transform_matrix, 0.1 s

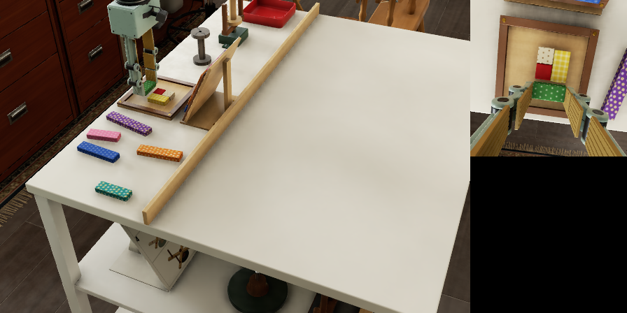R 1038 -36 855, 0 0 -100, -99 10 0, 54. Base. Camera -192 -751 1716, 73 27 -63, 33 -94 -2
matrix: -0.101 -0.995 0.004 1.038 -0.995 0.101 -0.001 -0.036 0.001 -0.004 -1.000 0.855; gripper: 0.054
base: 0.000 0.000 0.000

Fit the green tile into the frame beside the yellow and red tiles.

matrix: -0.099 -0.995 0.002 1.037 -0.995 0.099 0.000 -0.037 0.000 -0.002 -1.000 0.845; gripper: 0.049
